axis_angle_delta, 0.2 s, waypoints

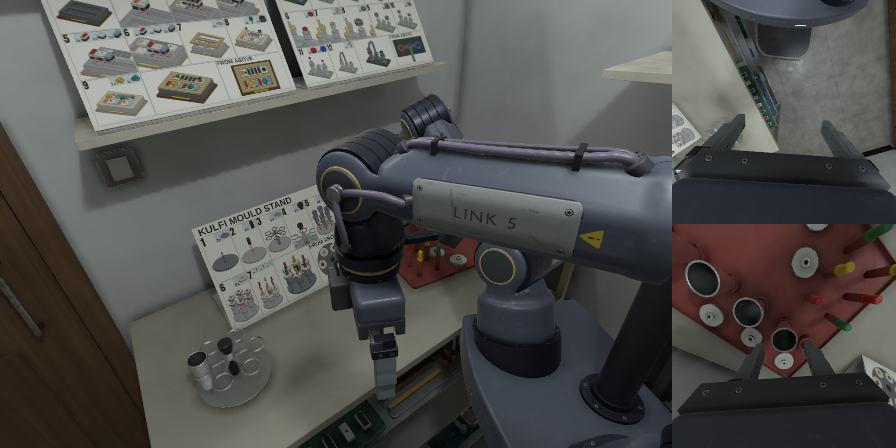R 128 -717 133, 0 0 -100, 48 88 0, 57. L 377 24 376, 0 0 -100, 0 100 0, 110. Base. Camera 424 317 727, -5 -86 -51, -99 11 -9

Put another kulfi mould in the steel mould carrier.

right position: -0.1 0.1 -2.0
left position: 0.0 0.0 0.0; rotation: -0.63 -0.76 -0.15 0.1
base: 0.0 0.0 0.0
